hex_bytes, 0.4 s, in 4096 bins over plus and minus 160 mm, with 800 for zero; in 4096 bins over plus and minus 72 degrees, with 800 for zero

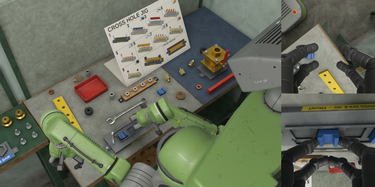R 3 1160 759, -33 84 43, -79 0 -61, 27, tips 18 -21 147, 18 23 145, -18 5 140, -18 -5 140. L -245 1076 515, 0 100 0, -100 0 -1, 35, tips 18 26 147, 18 -25 146, -18 -25 146, -18 25 146. Base. Camera 1210, 1 79 61, 100 -1 0

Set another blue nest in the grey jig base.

798807786800800800E6D800800800800800800800800800800800800800800800800800800B8A800800800800800800800800800800800800800800800
